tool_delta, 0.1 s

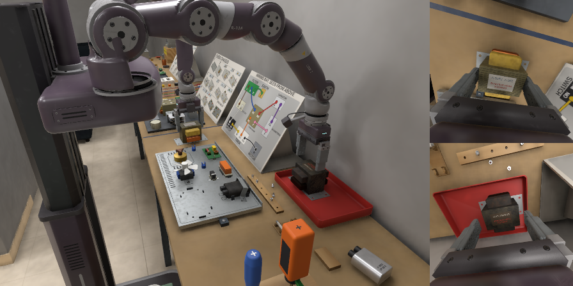R 285 478 825, 0 100 -1, -32 0 95, 94. L -123 522 1207, 0 100 0, 93 0 36, 94. Base. Camera 568, -1 45 89, 100 3 0

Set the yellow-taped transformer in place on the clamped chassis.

R507500499500500500500 L500500501500500500501 B500500500
